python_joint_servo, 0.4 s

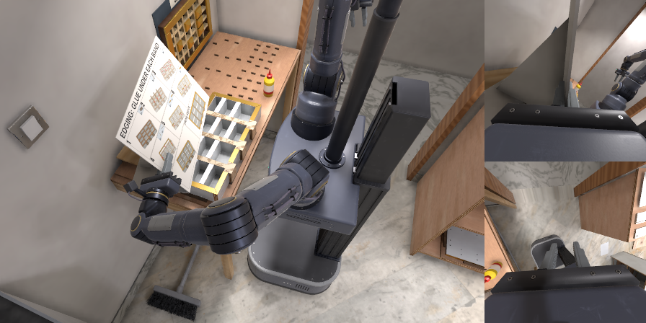R joints 99 -22 3 109 -17 71 9, -27 -494 1167, -34 -3 -94, -93 16 33, 31. L joints 57 41 32 96 46 79 -103, 457 227 1097, 18 -98 0, -86 -16 49, 3. Torso joints 578. Base. Camera 85 693 1879, 16 -54 -83, -96 -27 -2
right.servo_j([1.731, -0.387, 0.059, 1.900, -0.305, 1.231, 0.160])
right.gripper.move(0.031)
left.servo_j([0.989, 0.718, 0.566, 1.682, 0.799, 1.380, -1.791])
left.gripper.move(0.003)
torso.move(0.578)
base.move(0.000, 0.000, 0.000)

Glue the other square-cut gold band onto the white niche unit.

right.servo_j([1.732, -0.387, 0.059, 1.900, -0.306, 1.229, 0.160])
left.servo_j([0.782, 0.899, 0.556, 1.434, 0.700, 1.460, -1.665])
left.gripper.move(0.000)
